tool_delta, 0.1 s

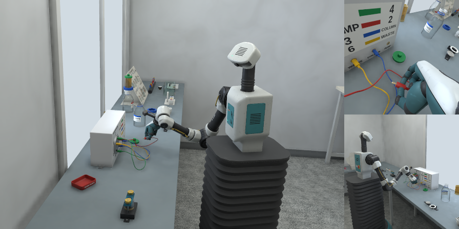R -109 826 1952, -23 95 -21, -33 13 94, 1, tips 18 35 106, 19 56 107, 7 45 63, -11 43 56, -22 42 51. Base. Camera 896, 2 32 95, 100 -5 0

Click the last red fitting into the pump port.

R500507500500500502499t502513494i503487492m500500500r500500500l500500499 B500500500
